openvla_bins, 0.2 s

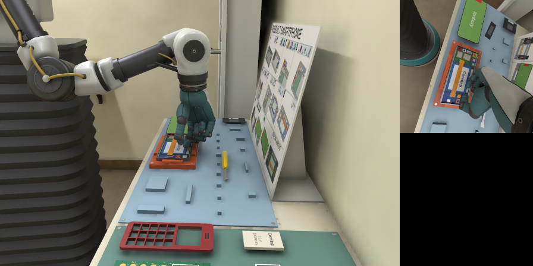R -38 34 739, -21 96 -17, 32 23 92, 6, tips 17 31 107, 18 62 108, 6 43 74, -10 40 66, -21 39 60. Base. Camera 1132, 0 -94 -34

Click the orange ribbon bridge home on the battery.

128 129 128 128 127 128 18 128 128 128 128 128 128 128 128 128 128 128 128 128 128 128 128 128 128
